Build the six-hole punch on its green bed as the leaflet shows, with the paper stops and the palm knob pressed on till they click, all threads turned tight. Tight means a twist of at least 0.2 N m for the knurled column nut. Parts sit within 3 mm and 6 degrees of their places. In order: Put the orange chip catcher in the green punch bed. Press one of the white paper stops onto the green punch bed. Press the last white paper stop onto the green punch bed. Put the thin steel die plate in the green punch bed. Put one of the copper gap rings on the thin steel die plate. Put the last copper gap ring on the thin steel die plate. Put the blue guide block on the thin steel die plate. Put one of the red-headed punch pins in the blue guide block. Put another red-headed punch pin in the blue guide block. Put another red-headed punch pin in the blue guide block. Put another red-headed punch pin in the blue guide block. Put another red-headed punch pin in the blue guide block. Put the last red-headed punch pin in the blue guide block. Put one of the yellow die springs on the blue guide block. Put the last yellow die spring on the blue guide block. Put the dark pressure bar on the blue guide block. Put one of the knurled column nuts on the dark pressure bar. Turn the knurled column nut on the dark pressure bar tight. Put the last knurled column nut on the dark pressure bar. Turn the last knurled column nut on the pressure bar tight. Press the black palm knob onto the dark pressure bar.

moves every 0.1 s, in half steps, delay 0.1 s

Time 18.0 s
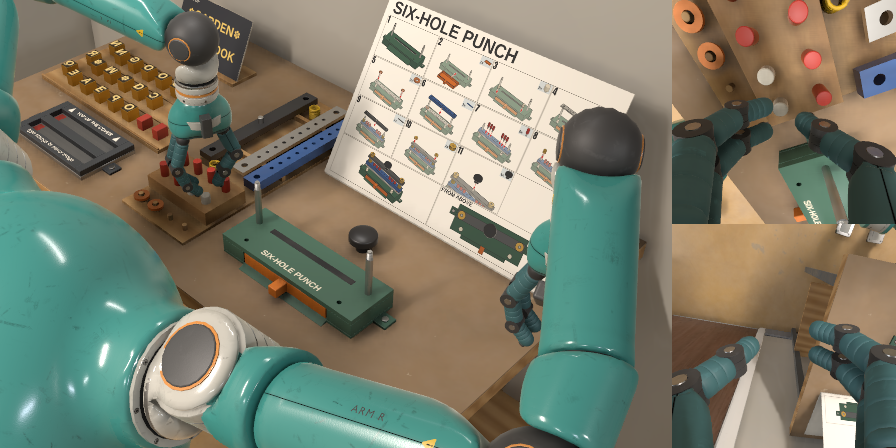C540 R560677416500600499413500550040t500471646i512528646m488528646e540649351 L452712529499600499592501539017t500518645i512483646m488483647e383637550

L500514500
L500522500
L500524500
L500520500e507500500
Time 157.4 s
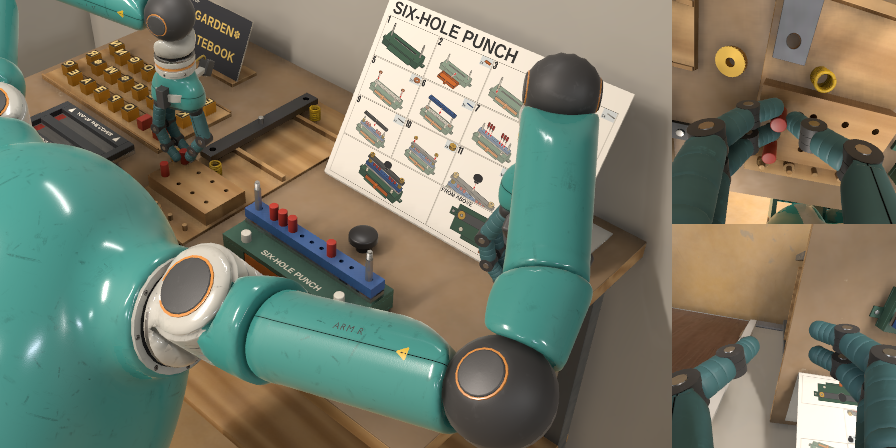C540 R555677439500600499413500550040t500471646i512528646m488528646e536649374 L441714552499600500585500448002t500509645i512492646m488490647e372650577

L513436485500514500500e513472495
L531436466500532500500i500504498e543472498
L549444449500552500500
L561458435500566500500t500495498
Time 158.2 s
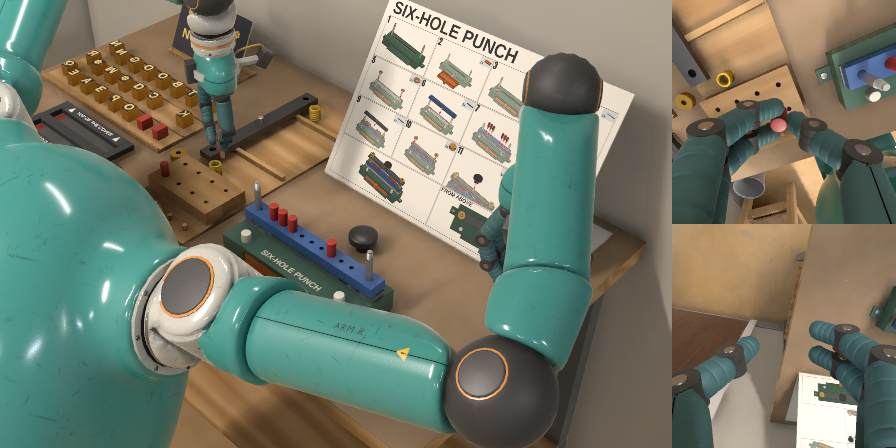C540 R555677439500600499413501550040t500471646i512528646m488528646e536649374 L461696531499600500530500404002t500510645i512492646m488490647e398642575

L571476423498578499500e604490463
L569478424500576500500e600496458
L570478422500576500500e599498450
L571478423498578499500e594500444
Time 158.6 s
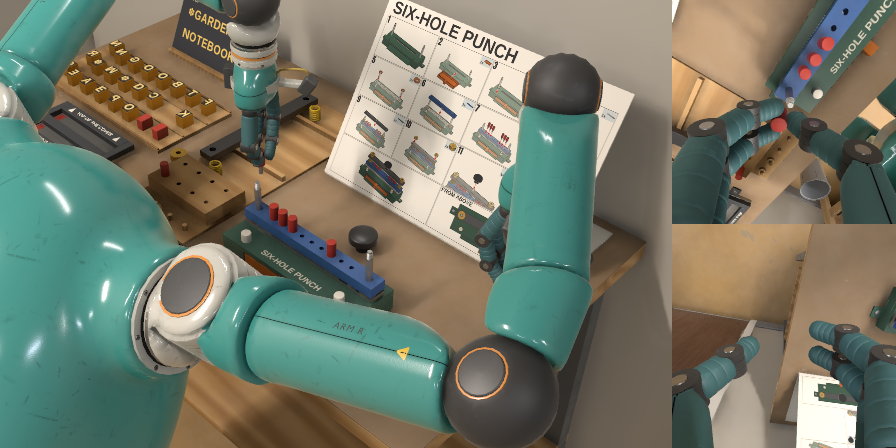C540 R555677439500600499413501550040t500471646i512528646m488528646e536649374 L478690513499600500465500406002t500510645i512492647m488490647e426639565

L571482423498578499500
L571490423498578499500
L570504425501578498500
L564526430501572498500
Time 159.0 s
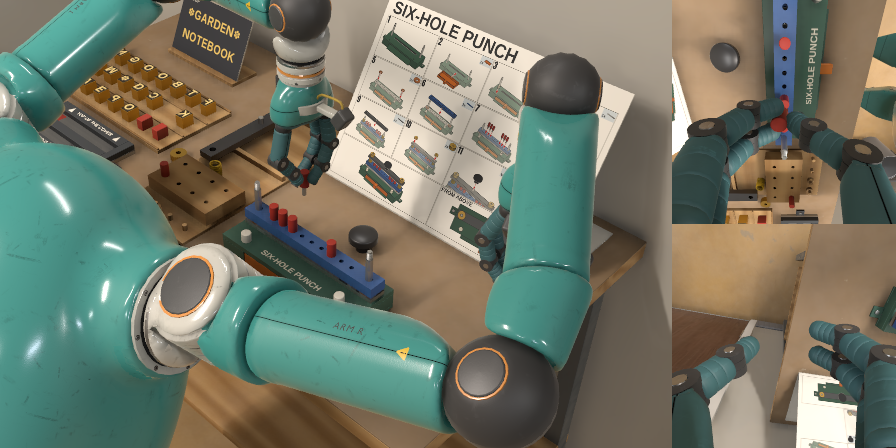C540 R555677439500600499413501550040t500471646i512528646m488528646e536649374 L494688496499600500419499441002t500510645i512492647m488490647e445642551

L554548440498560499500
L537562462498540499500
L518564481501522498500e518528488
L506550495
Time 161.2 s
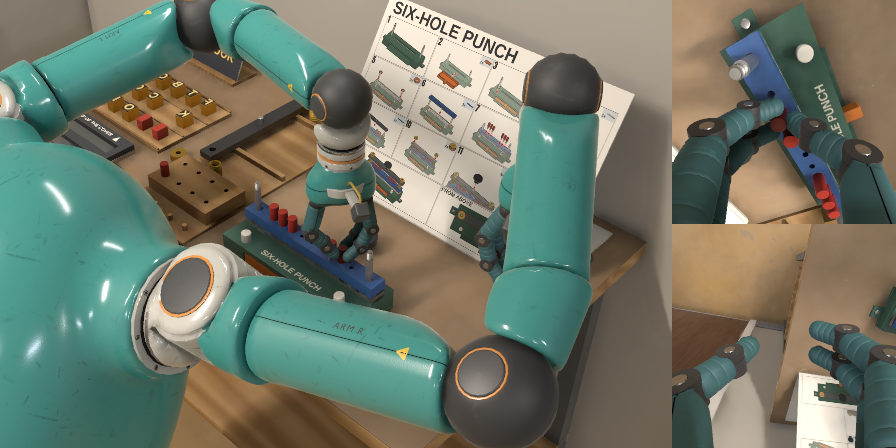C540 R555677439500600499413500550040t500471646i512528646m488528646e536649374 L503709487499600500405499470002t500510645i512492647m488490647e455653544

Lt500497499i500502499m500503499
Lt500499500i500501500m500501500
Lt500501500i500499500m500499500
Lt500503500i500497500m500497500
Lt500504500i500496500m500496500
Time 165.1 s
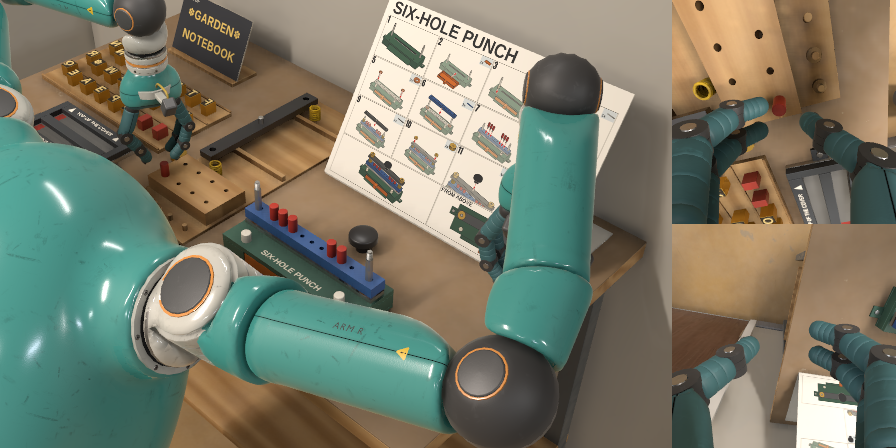C540 R555677439500600499413500550040t500471646i512528646m488528646e536649374 L433710545499600499412499452025t500522646i512479647m488479647e365654576

L502520501t500494500i500506500m500507500
L500526500
L500526500t500494500i500506500m500507499
L500520500t500494500i500506500m500507500
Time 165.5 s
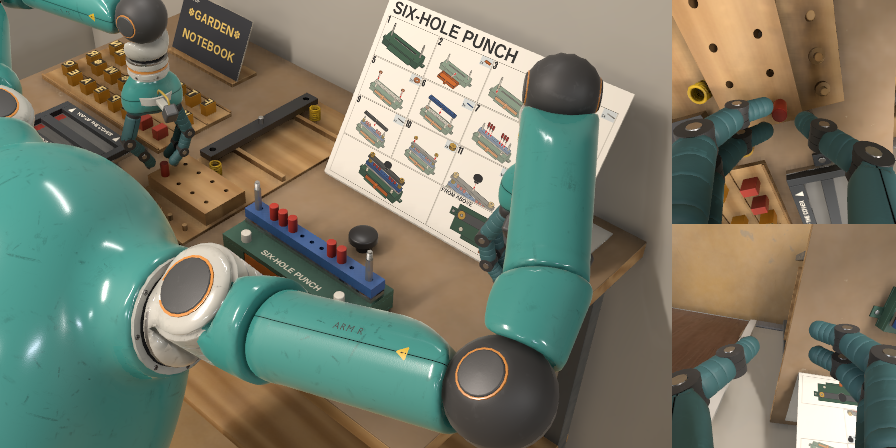C540 R555677439500600499413500550040t500471646i512528646m488528646e536649374 L433714545499600499412499452015t500517646i512484647m488485647e365656576

L500512500t500494500i500506500m500506500
Lt500494500i500506500m500506500
Lt500498499i500502499m500502499
Lt500496498i500504498m500504498
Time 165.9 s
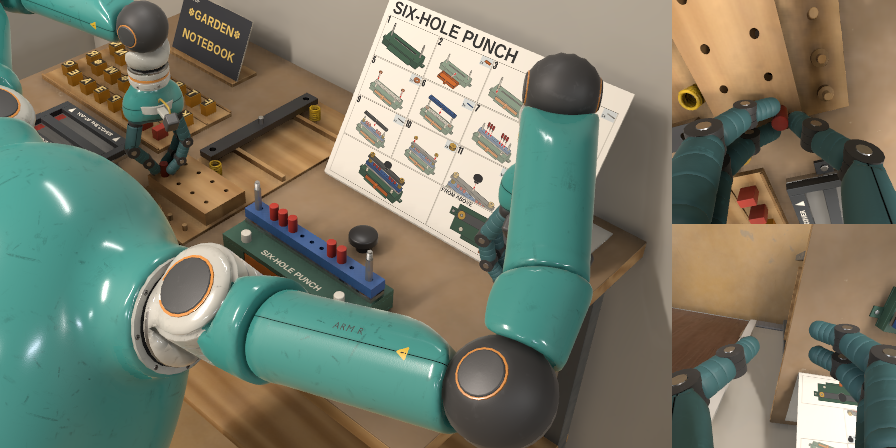C540 R555677439500600499413500550040t500471646i512528646m488528646e536649374 L433717545499600499412499452004t500511646i512489648m488491648e366657577

Lt500493496i500506497m500506497
L500498500t500491496i500507497m500507497
L500488500t500493497i500506498
L500474500m500506498
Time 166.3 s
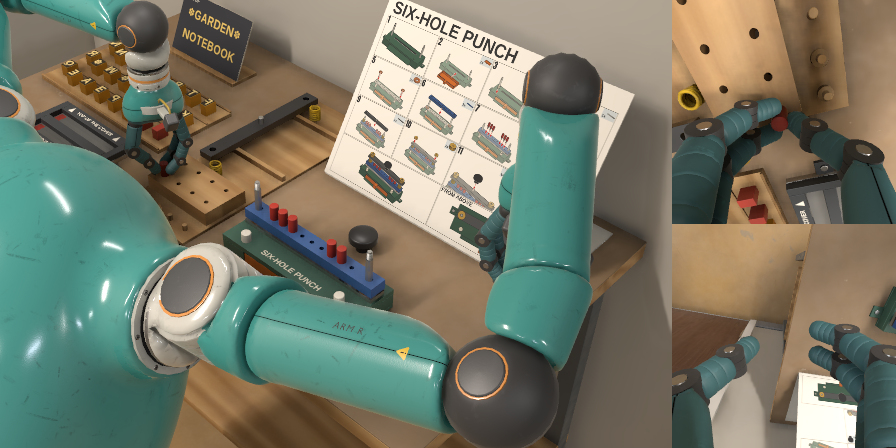C540 R555677439500600499413500550040t500471646i512528646m488528646e536649374 L433716545499600499412499452002t500510645i512490647m488492647e366656577

L504452498m500505498
L509434494t500494498i500505498
L519426484500502500500
L531430473e557474506
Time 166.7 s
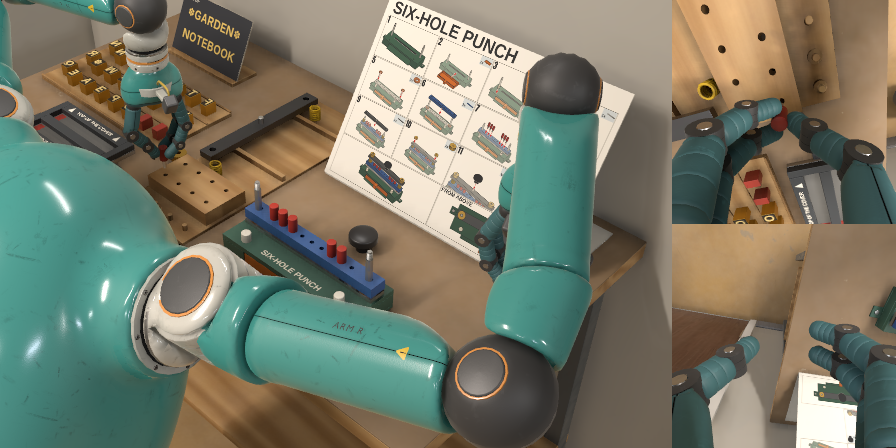C540 R555677439500600499413500550040t500471646i512528646m488528646e536649374 L434707544499600499412499452002t500510645i512490647m488492647e367654576

L548440460500504500500t500495498m500504498
L559452451500506500500
L568466442500506500500
L573476439500504500500
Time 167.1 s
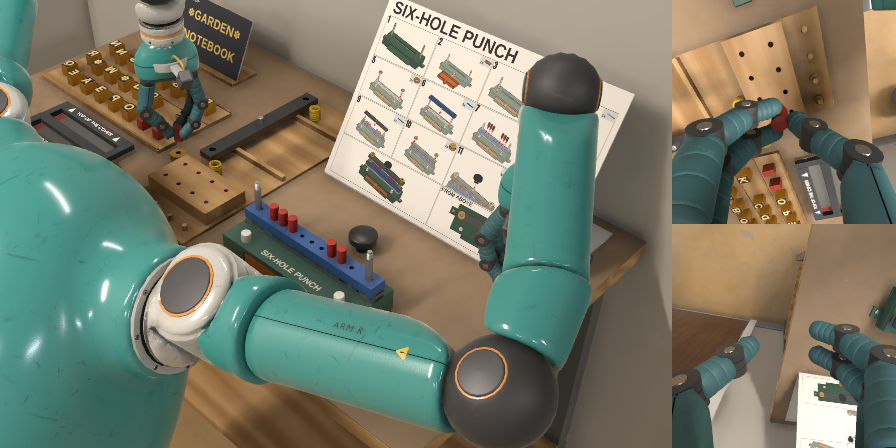C540 R555677439500600499413501550040t500471646i512528646m488528646e536649374 L443694536499600500411499455002t500510645i512490647m488492647e383649578

L575484435500506500500e616482481
L577490432500506500500e613482472
L580496432500506500500e609484464
L580498432498506499500e600488458
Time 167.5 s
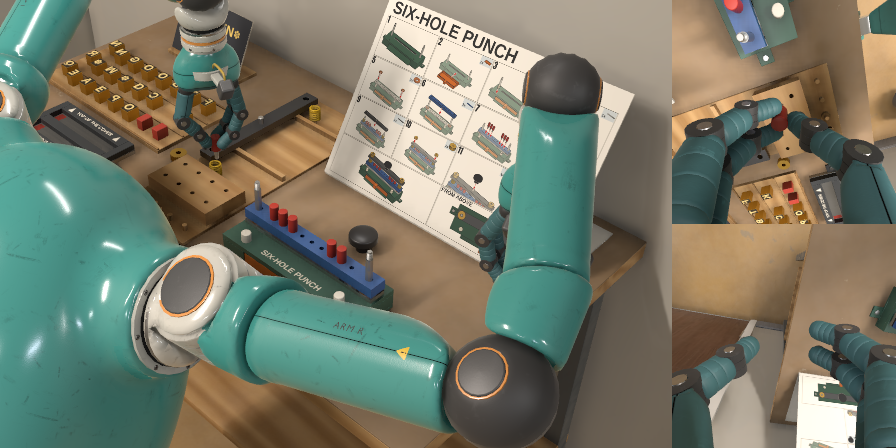C540 R555677439500600499413501550040t500471646i512528646m488528646e536649374 L462690521499600500409499459002t500510645i512490647m488492646e415645573

L580498432498506499500
L580496432500506497500
L581496430501506498500
L581498430501506498500
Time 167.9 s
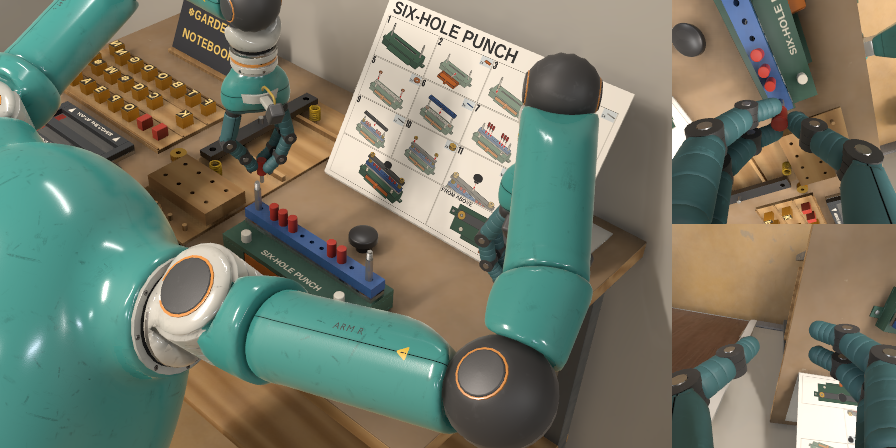C540 R555677439500600499413501550040t500471646i512528646m488528646e536649374 L479689506499600500407499463002t500510645i512490647m488492646e436644561

L580502432498506499500e571492430
L579508433498508499500
L575522435
L568540442500506497500
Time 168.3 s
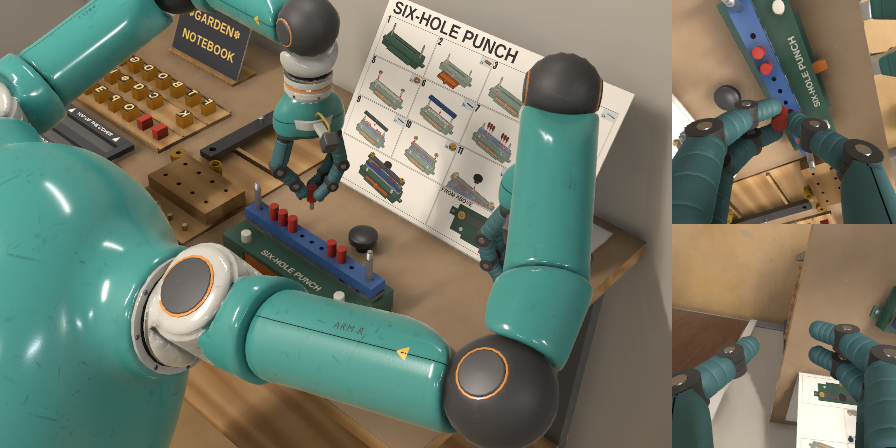C540 R555677439500600499413501550040t500471646i512528646m488528646e536649374 L495690493499600500406499467002t500510645i512490647m488492646e448643549

L548552460
L528558478
L510546493
L501528498
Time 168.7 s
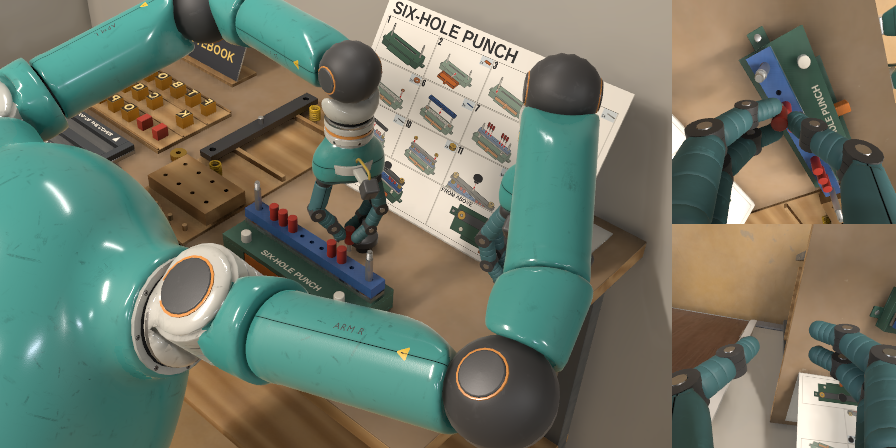C540 R556677439500600499413500550040t500471646i512528646m488528646e536649374 L506700484499600500405499470002t500510645i512490647m488492646e457649540

L500514500
hold
hold
hold
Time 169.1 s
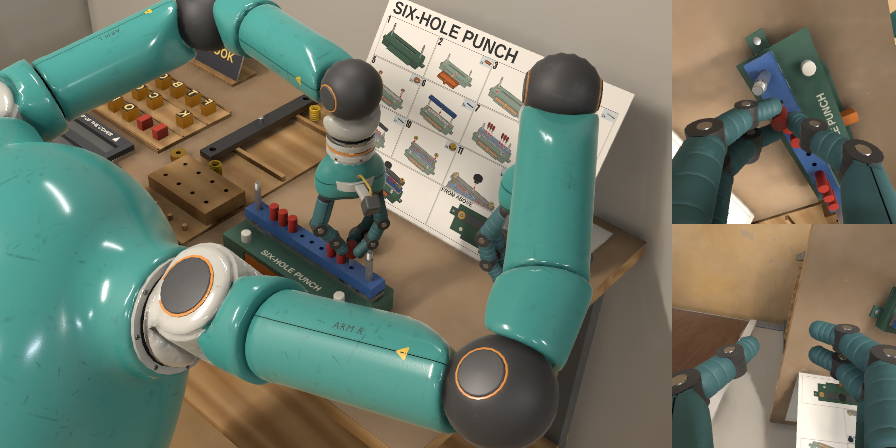C540 R555677439500600499413500550040t500471646i512528646m488528646e536649374 L506704484500600500405500470002t500510645i512490647m488492646e457651540

hold
L500500500
L501502498
L501504498
L500506500
L500510500
L500512500
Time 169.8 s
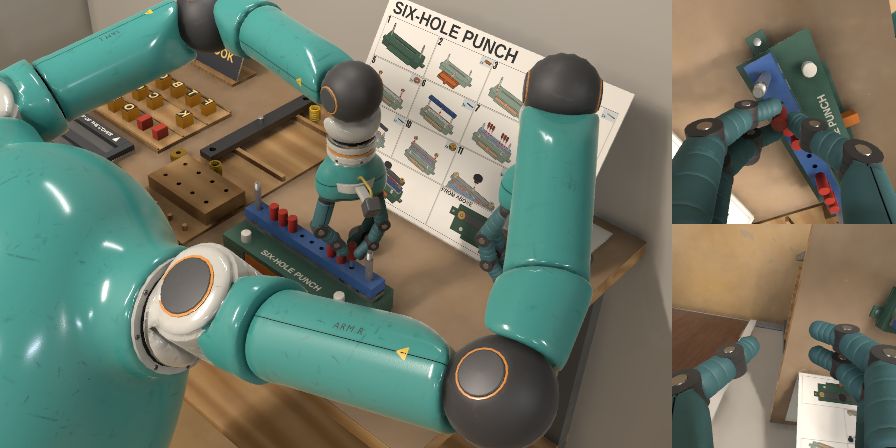C540 R555677439500600499413500550040t500471646i512528646m488528646e536649374 L506705484500600500405500470002t500510645i512490647m488492646e457652540

L500510500
L500510500
L500512500
L500512500
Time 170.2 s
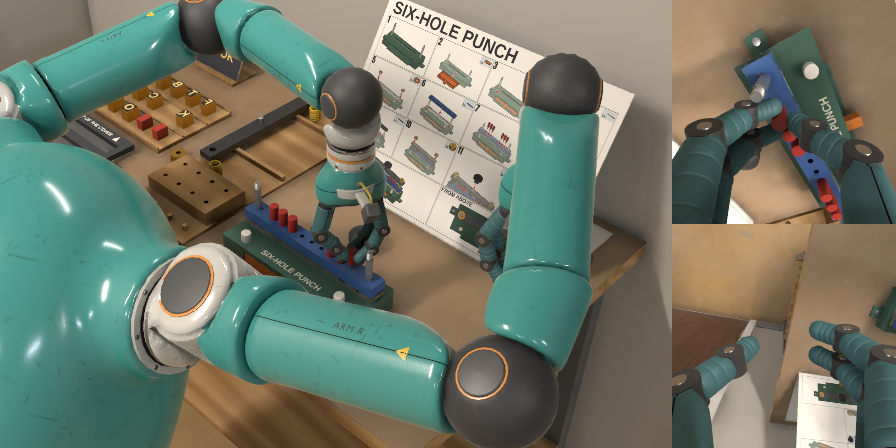C540 R555677439500600499413500550040t500471646i512528646m488528646e536649374 L506707484500600500405500470002t500510645i512490647m488492646e457653540

L500508500
Lt500494497m500503499
hold
hold
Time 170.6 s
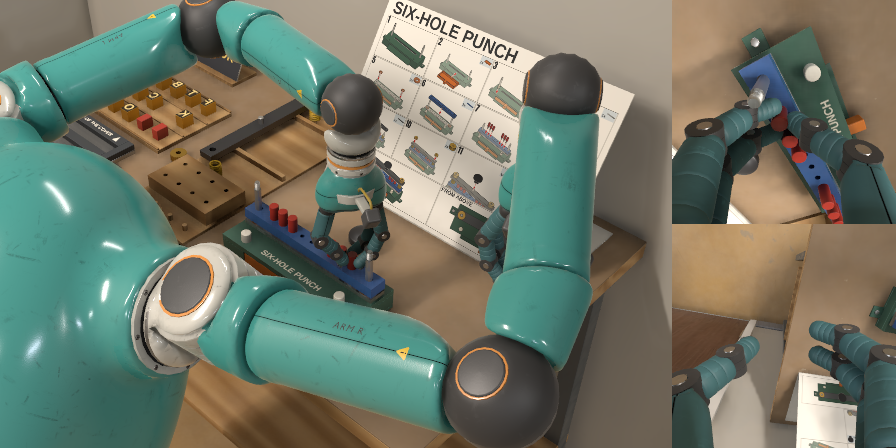C540 R555677439500600499413500550040t500471646i512528646m488528646e536649374 L506709484500600500405500470002t500510645i512490647m488492647e458654540

Lt500496498i500504498m500504498
Lt500501499i500499499m500499499
Lt500510500i500491500m500490500
Lt500515500i500486500m500484500
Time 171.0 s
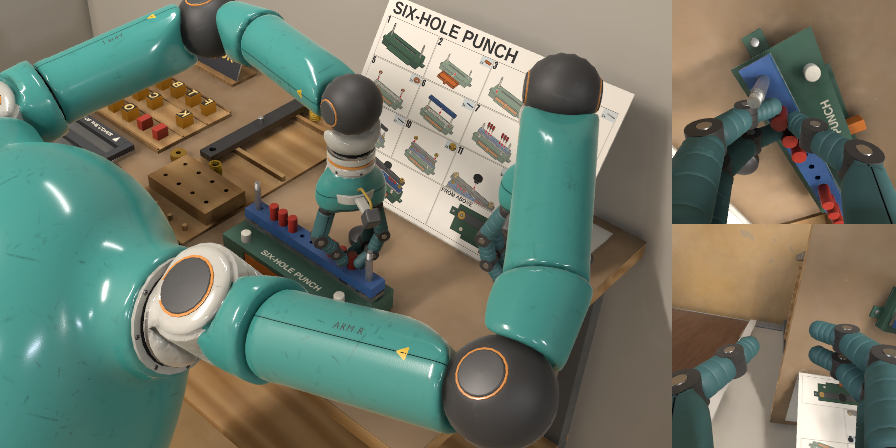C540 R555677439500600499413500550040t500471646i512528646m488528646e536649374 L506709484500600500405500470004t500511645i512489646m488491646e458654540

Lt500514500i500486500m500484500
Lt500508500i500492500m500490500
Lm500496500
hold
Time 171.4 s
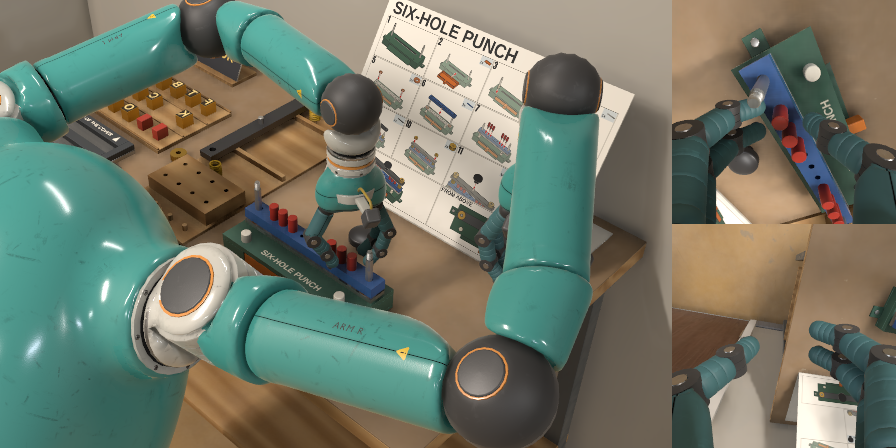C540 R555677439500600499413500550040t500471646i512528646m488528646e536649374 L506709484500600500405500470033t500525645i512476646m488476646e458654540

L500498500
L500486500
L498470503500502500500
L491446513500504500500
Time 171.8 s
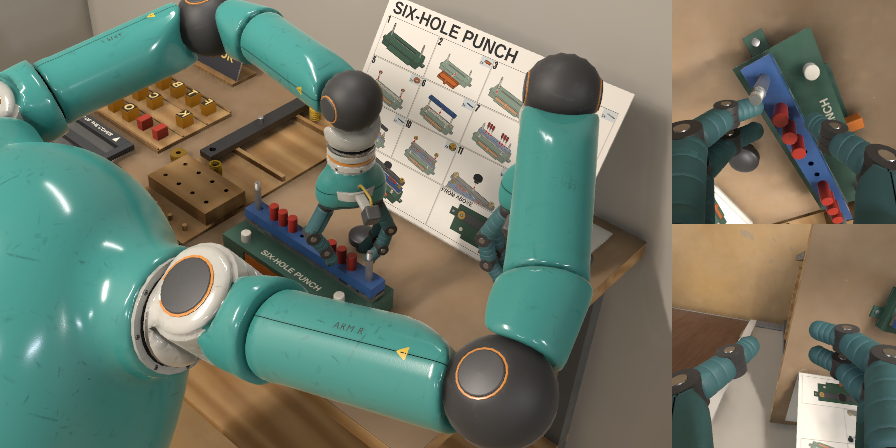C540 R556677439500600499413500550040t500471646i512528646m488528646e536649374 L506706484500600500404500470033t500526645i512476646m488476646e457652540

L480434528500506500500
L461444551502514501500
L446466572502520501500e447484565
L438488584500522500500e436498577
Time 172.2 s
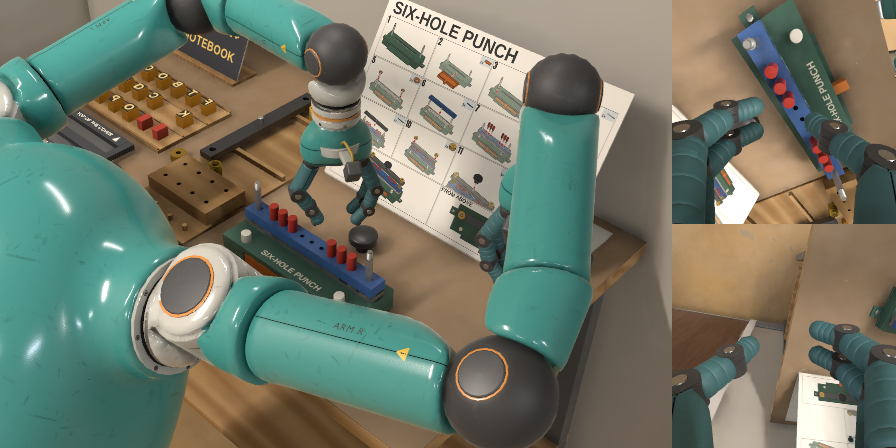C540 R555677439500600499413500550040t500471646i512528646m488528646e536649374 L500695492500600500403500478033t500526645i512476646m488476646e453647545

L435502589500522500500e428512581
L435512589500522503500e424518576
L435516589500522503500
L436518587500522503500
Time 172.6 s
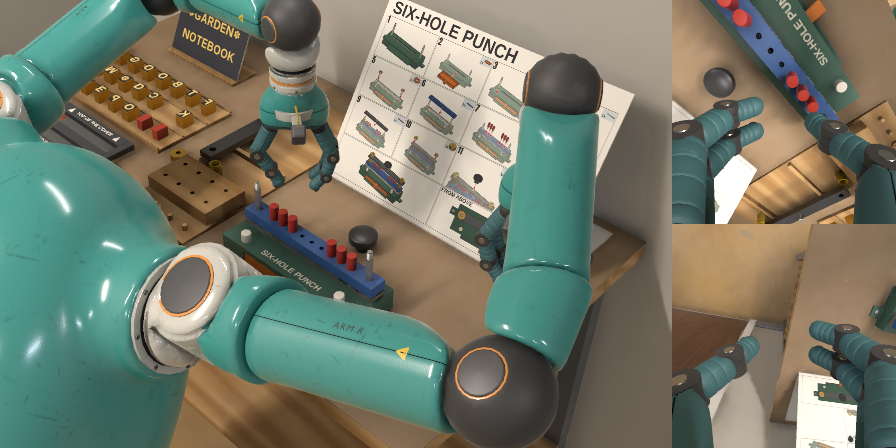C540 R555677439500600499413500550040t500471646i512528646m488528646e536649374 L484696513500600500400500496033t500526645i512476646m488476646e433650566

L435516589500524500500
L435516589500524500500
L436516587502522501500e402518541
L436516587502522501500e399512532
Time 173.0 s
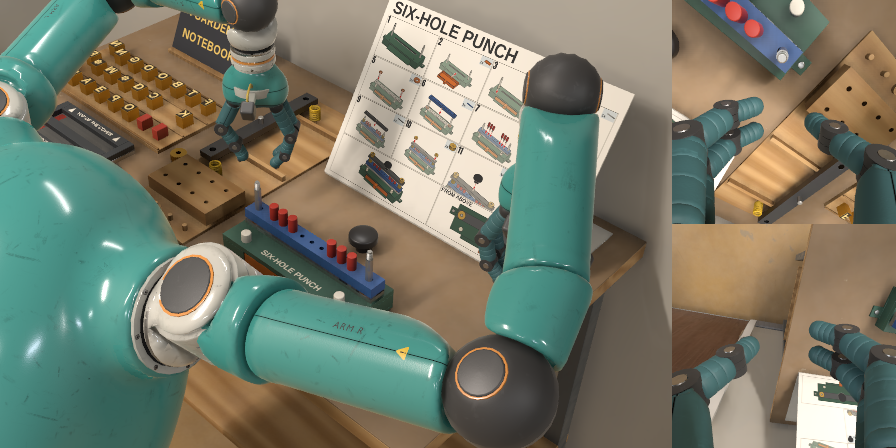C540 R555677439500600499413500550040t500471646i512528646m488528646e536649374 L471699530500600500401500512033t500526645i512476646m488476646e417655575

L437516585502522501500e397512525
L437524585502522501500e397516518
L443532577500520503500e410516510
L461536551499514502500
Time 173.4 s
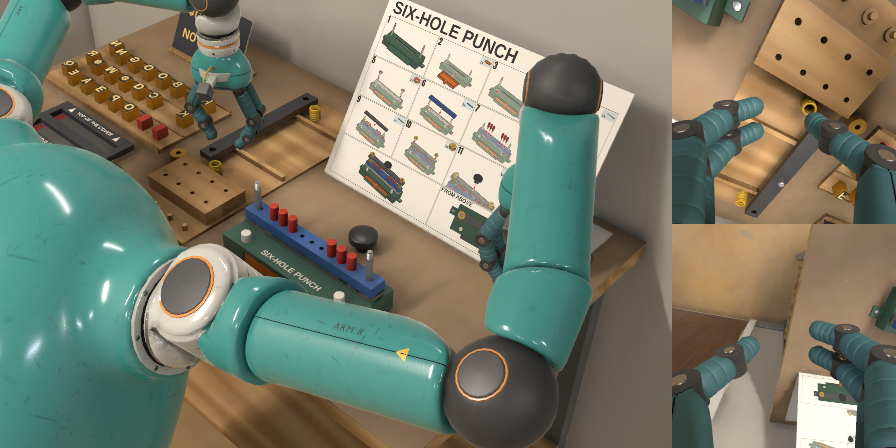C540 R555677439500600499413500550040t500471646i512528646m488528646e536649374 L456705550499600500404499529033t500526645i512476646m488476646e390659581

L479538529500508500500
Re498500499 L487536518502506501500e485554507
L492532511e497566508
L497528505500500500500e497546505
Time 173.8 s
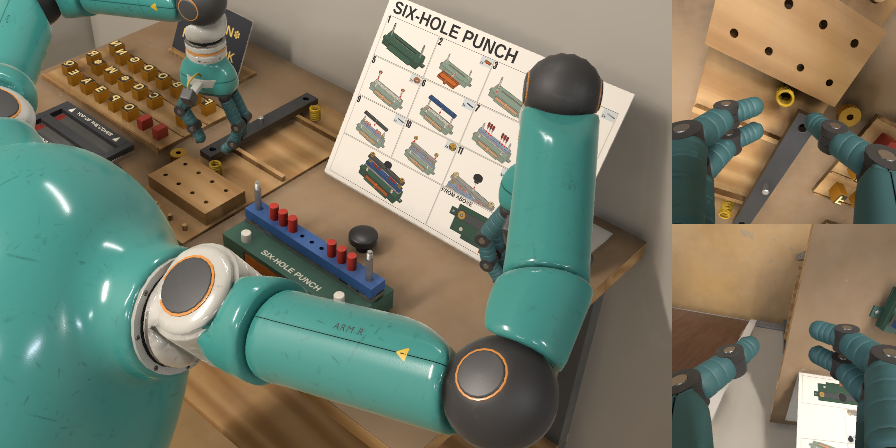C540 R556677439500600499413500550040t500471646i512528646m488528646e536649374 L452712554499600500406499534033t500526645i512476646m488476646e385664581

L499516502e497512500
Le500504500
hold
hold
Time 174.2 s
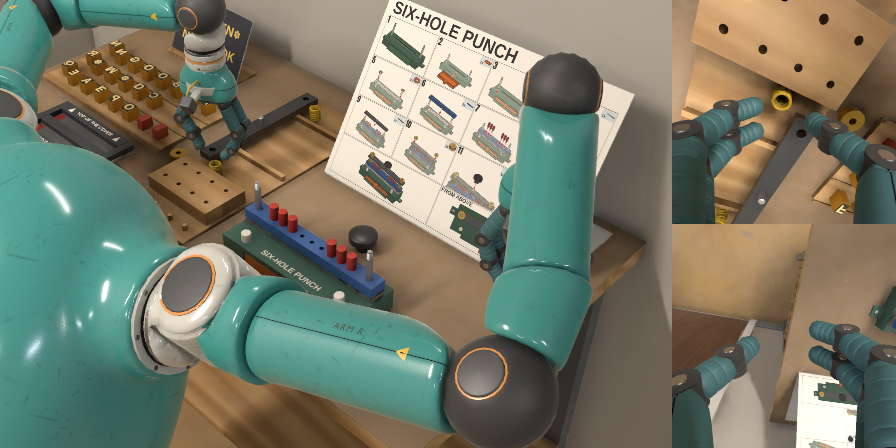C540 R555677439500600499413500550040t500471646i512528646m488528646e536649374 L452714555499600500406499533033t500526645i512476646m488476646e384670582

L502502497500506500500t500498500i500503500m500503500e522562501
L502504497t500496500i500505500m500504500e534600497
L499506502m500504500e517568497
Lt500496500i500505500m500504500e504520498
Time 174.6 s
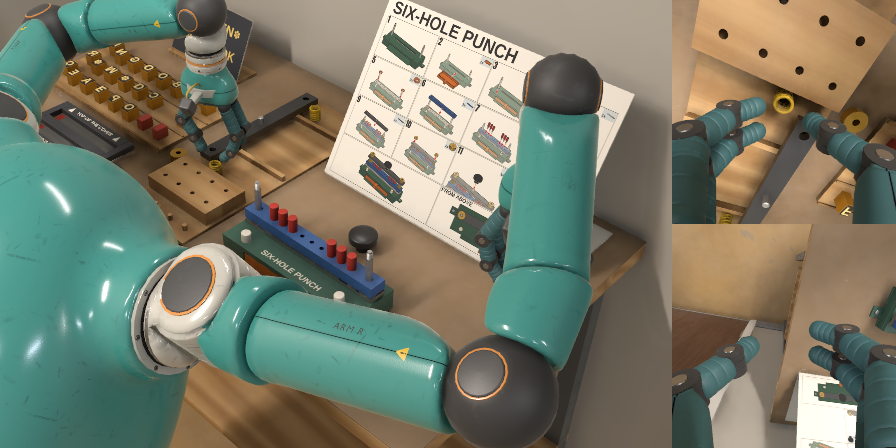C540 R556677439500600499413500550040t500471646i512528646m488528646e536649374 L452715555499600500407500536026t500523645i512479646m488479646e388683581

Lt500496500i500505500m500504500
Lt500496500i500505500m500504500
L500502500t500496500i500505500m500504500
Lt500496500i500505500m500504500
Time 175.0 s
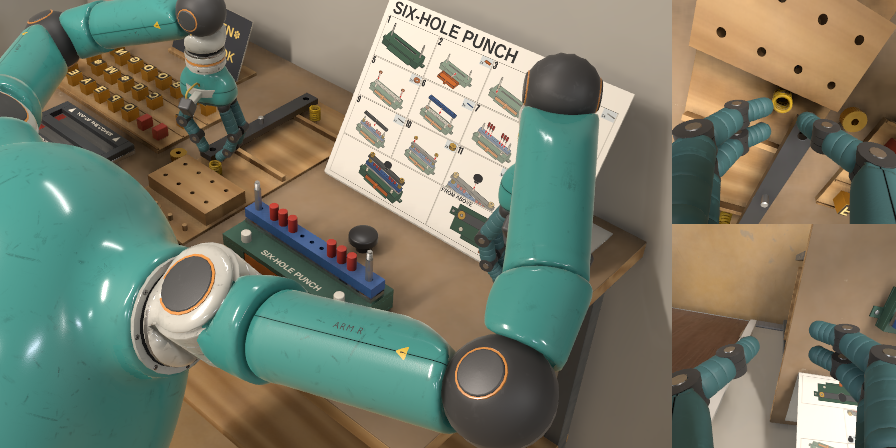C540 R555677439500600499413500550040t500471646i512528646m488528646e536649374 L452715555499600500407499536018t500519645i512484646m488482646e388683581

Lt500496500i500505500m500504500
Lt500496500i500505500m500504500
Lt500496500i500505500m500504500
Lt500496500i500505500m500504500
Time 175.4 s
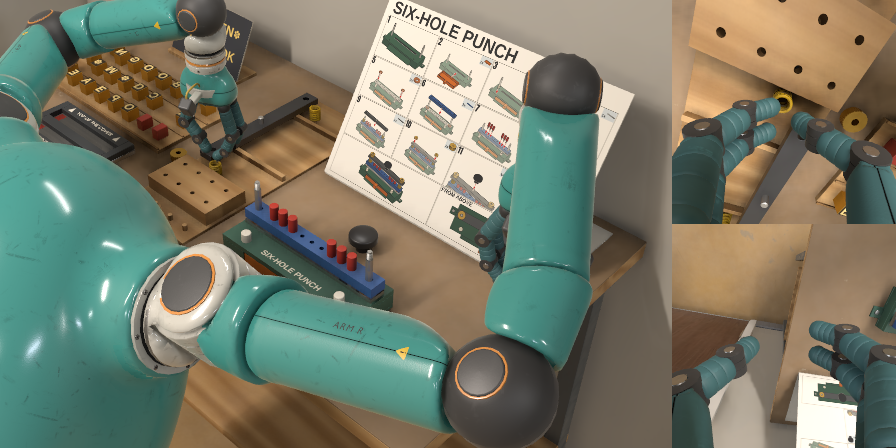C540 R555677439500600499413500550040t500471646i512528646m488528646e536649374 L452715555499600500407499536009t500514645i512489647m488487646e388683581

Lt500496500i500505500m500504500
Lt500496500i500504500m500504500
Lt500496500i500503500m500505500
Lt500496500m500505500
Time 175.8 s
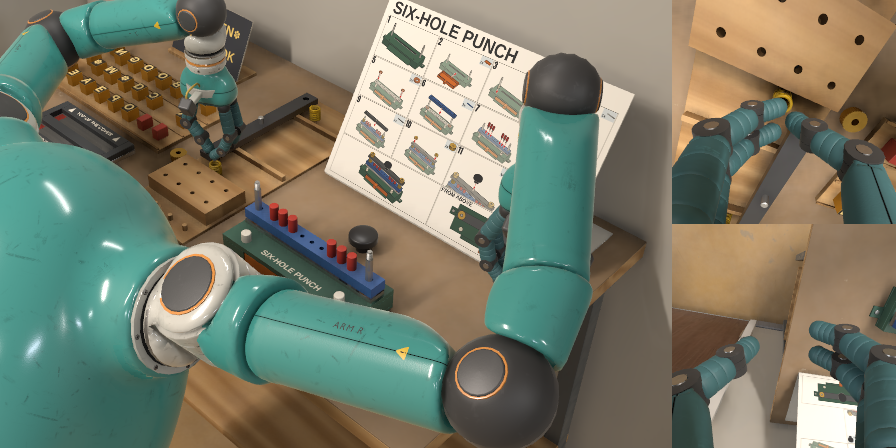C540 R555677439500600499413500550040t500471646i512528646m488528646e536649374 L452715555499600500407499536000t500509645i512495647m488492646e388683581

Lt500501500m500501500
Lt500497499i500504499m500502499
Lt500494497i500506497m500504498
Lt500492497i500507497m500506498
Lm500505498
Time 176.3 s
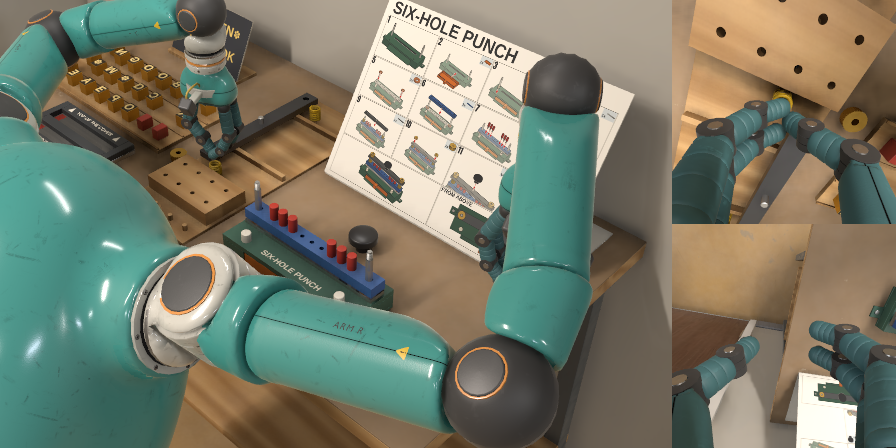C540 R555677439500600499413500550040t500471646i512528646m488528646e536649374 L452715555499600500407499536000t500506644i512497646m488495646e388683581

Lt500499500i500501500m500499500
Lt500502500i500499500m500497500
Lt500507501i500492501m500492501
Lt500513501i500486500m500487501
Lt500513501i500485500m500487501
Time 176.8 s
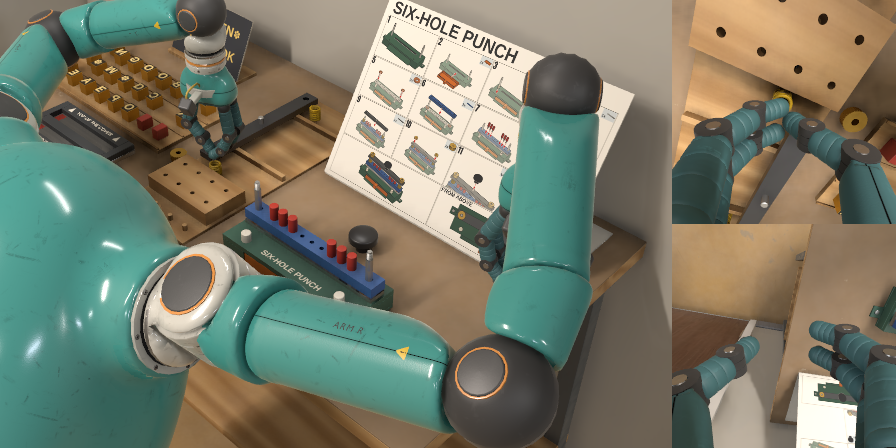C540 R555677439500600499413500550040t500471646i512528646m488528646e536649374 L452715555499600500407499536004t500511645i512492647m488490646e388683581

Li500489500
hold
hold
hold
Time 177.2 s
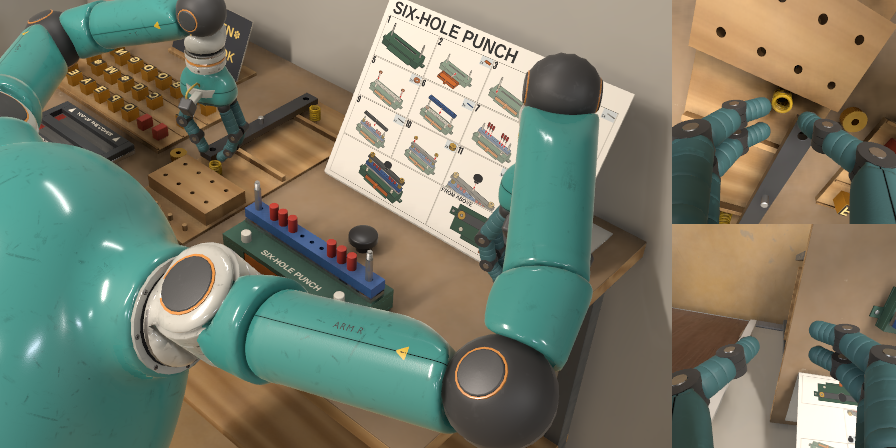C540 R555677439500600499413500550040t500471646i512528646m488528646e536649374 L452715555499600500407499536022t500520646i512481647m488481647e388683581

L500504500500498500500
L500510500500494500500e494494501
L503518500500492500500e492486501
L503524500498494499500e487484501
L500526500498496499500e484486501
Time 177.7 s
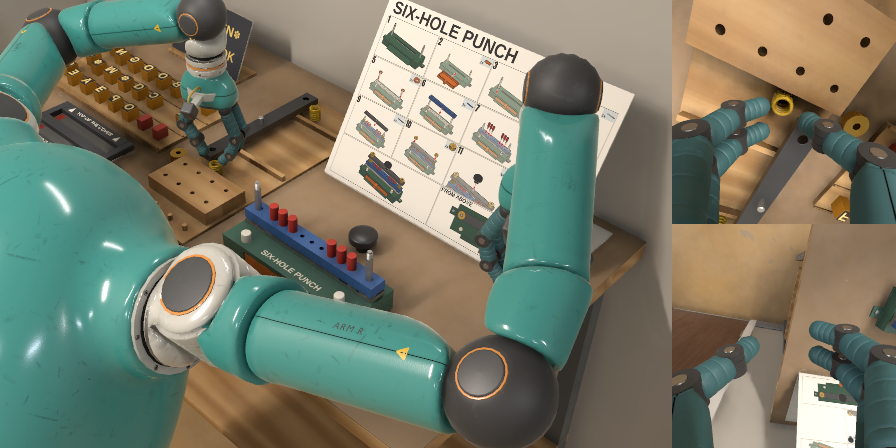C540 R555677439500600499413500550040t500471646i512528646m488528646e536649374 L452717555499600500405499533023t500520646i512481647m488481647e387682582

L497524500e487490501
L500516500e496494499
hold
hold
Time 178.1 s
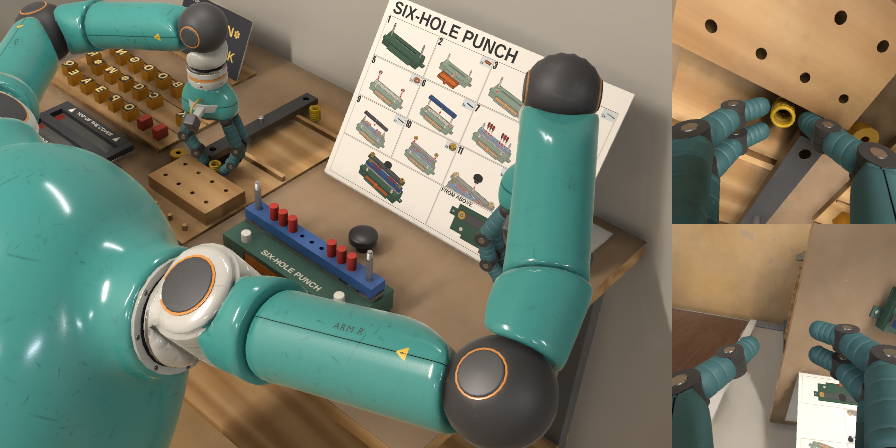C540 R555677439500600499413500550040t500471646i512528646m488528646e536649374 L452722555500600500405500531023t500520646i512481647m488481647e385680582

hold
Lt500499500i500501500m500501500
Lt500495500i500505500m500505500
hold
Lt500495500i500505500m500505500
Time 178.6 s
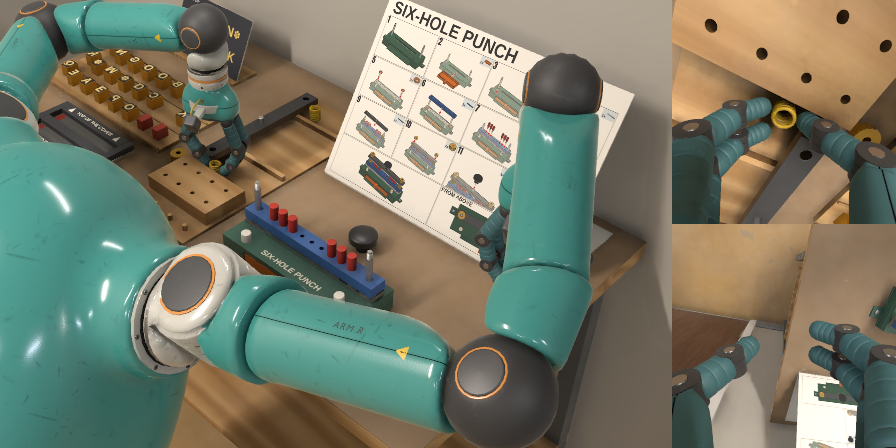C540 R555677439500600499413500550040t500471646i512528646m488528646e536649374 L453722555500600499405500531018t500518646i512483647m488483647e385680582

Lt500495500i500505500m500505500
Lt500500499i500501500m500505500
Lt500501500m500505500
Li500500499m500506499
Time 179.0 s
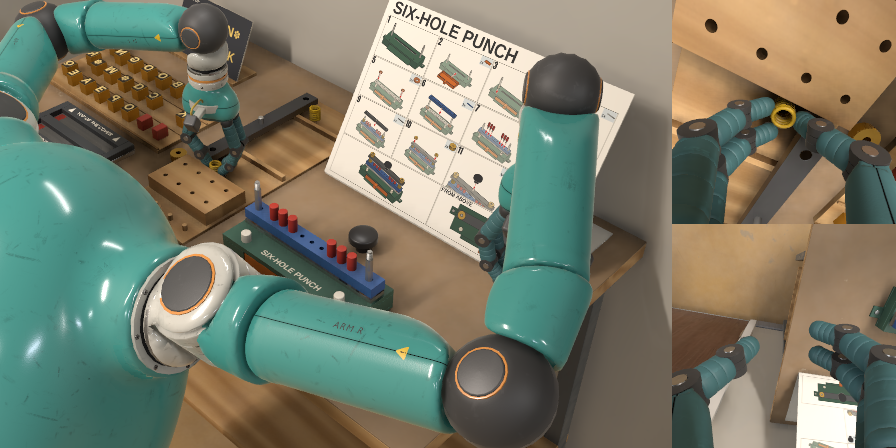C540 R555677439500600499413500550040t500471646i512528646m488528646e536649374 L453722555500600499405500531012t500516646i512484647m488489647e385680582

Lm500506500
Lm500505500
Lt500496498i500503499m500501499
Lt500493497i500506498m500502498
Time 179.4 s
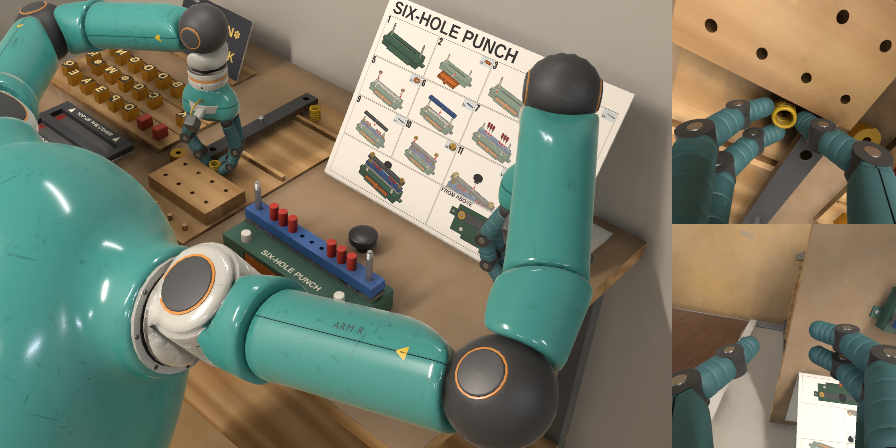C540 R555677439500600499413500550040t500471646i512528646m488528646e536649374 L453722555500600499405500531011t500517646i512484647m488494647e385680582

Lt500490496i500508497m500503497
Lt500492497
Li500509497
Lt500494498m500501500
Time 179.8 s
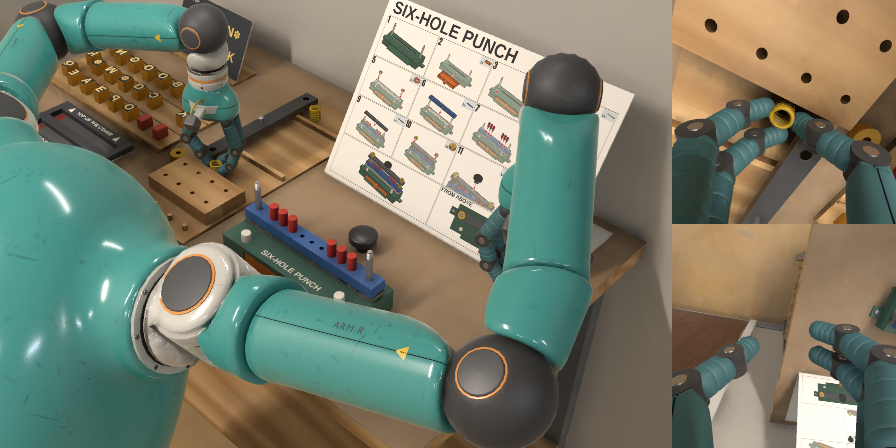C540 R555677439500600499413500550040t500471646i512528646m488528646e536649374 L452722555500600499405500531006t500513644i512484647m488496644e385680582

hold
hold
L500492500
L501480498500498500500
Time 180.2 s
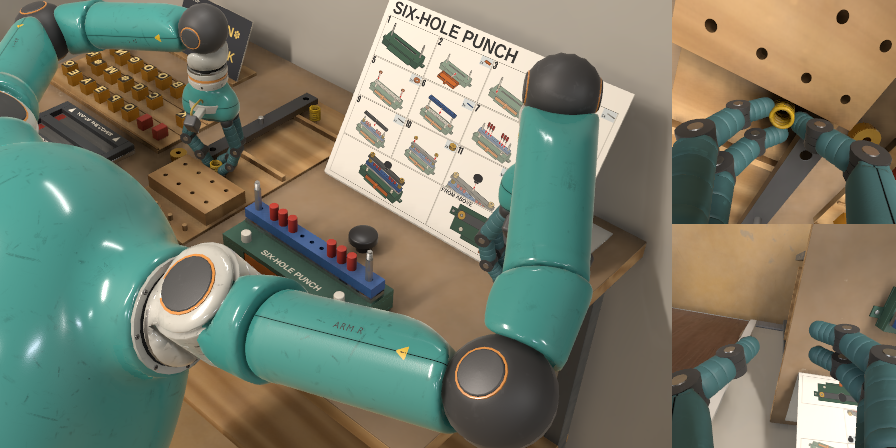C540 R555677439500600499413500550040t500471646i512528646m488528646e536649374 L452722555500600499405500531006t500514645i512484647m488496645e385680582

L508462486500486500500e519472501
L516446467500470500500e536456501
L526440445500452500500e556442498
L536442425499434502500e571432494
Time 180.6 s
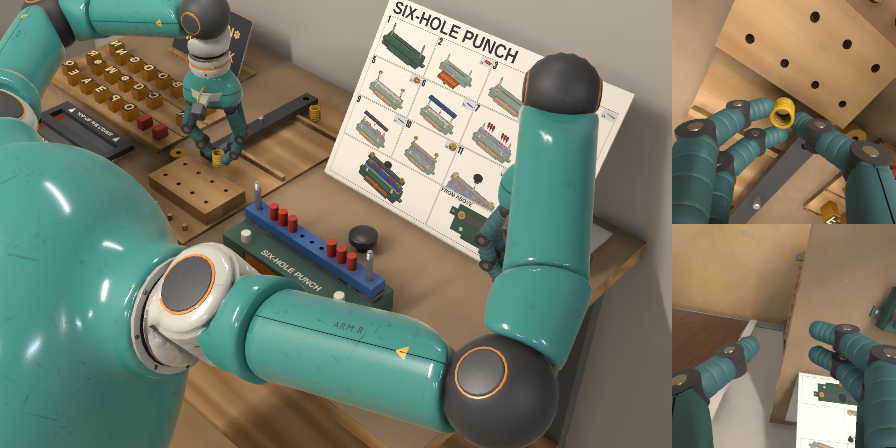C540 R555677439500600499413501550040t500471646i512528646m488528646e536649374 L456712548500600500401500510006t500514645i512484647m488497645e392671582

L540446416499424502500e581432486
L541448414500420500500e585442480
Re500500500 L541448414500420500500e586450472
L540450416498422499500e583452466
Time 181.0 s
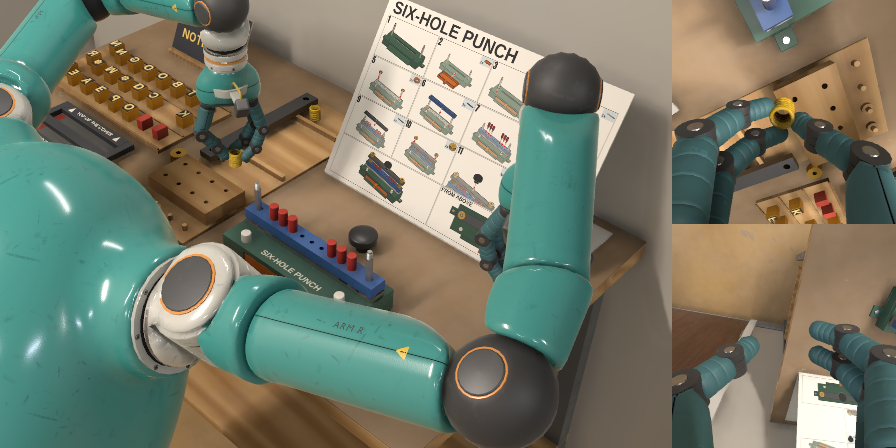C540 R555677439500600499413501550040t500471646i512528646m488528646e536649374 L464701532499600500408499461006t500514645i512484647m488497645e406661579

L535460427498432499500e567458467
L528472439500442500500
L520488458500458500500i500510496
L509506480498480499500
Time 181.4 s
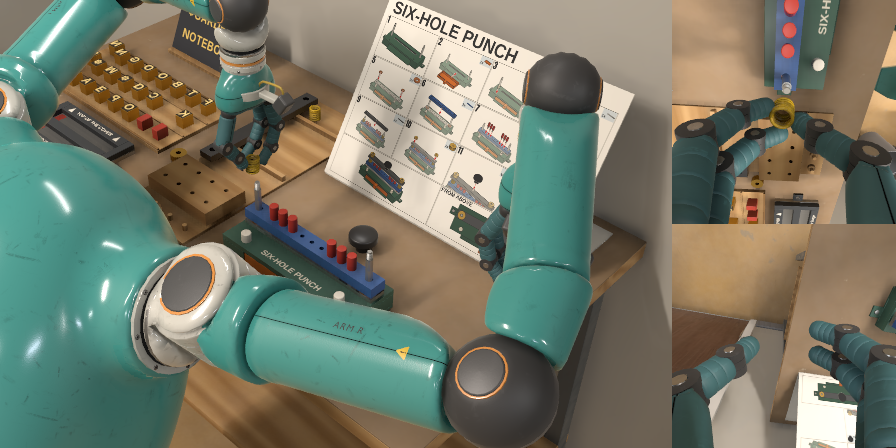C540 R555677439500600499413500550040t500471646i512528646m488528646e536649374 L471694517499600500436500423006t500514645i512484647m488497645e422651572

L502512494498492499500
hold
hold
hold
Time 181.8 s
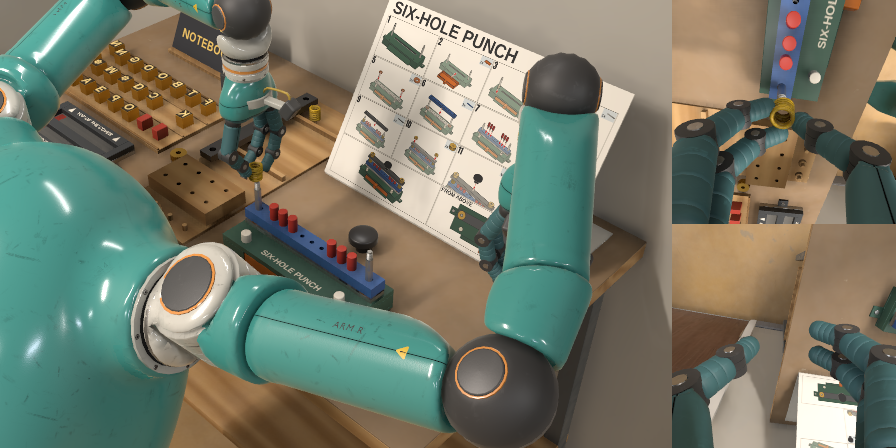C540 R555677439500600499413500550040t500471646i512528646m488528646e536649374 L472695516499600500441499420006t500514645i512485646m488497645e424651571

L502506501
L503512502
L503518502
L503520500
L501524498
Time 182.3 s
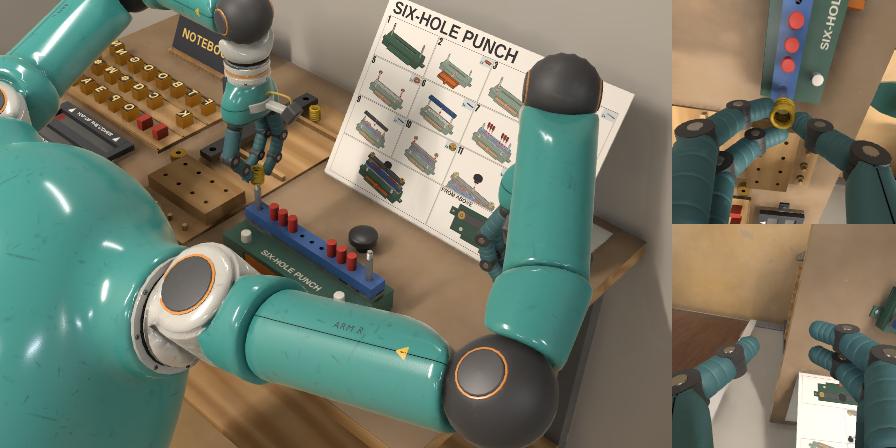C540 R555677439500600499413500550040t500471646i512528646m488528646e536649374 L472698516499600500440499420006t500514645i512485646m488497645e424653571

L500528500
L499532502
L500532500
L500530500
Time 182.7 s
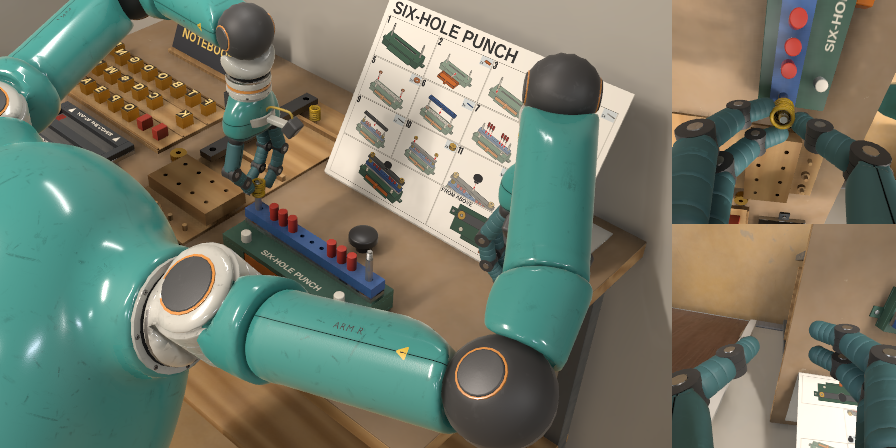C540 R555677439500600499413500550040t500471646i512528646m488528646e536649374 L472703516499600500440499420006t500514645i512485646m488497645e424656572

L500524500
L500512500
hold
hold
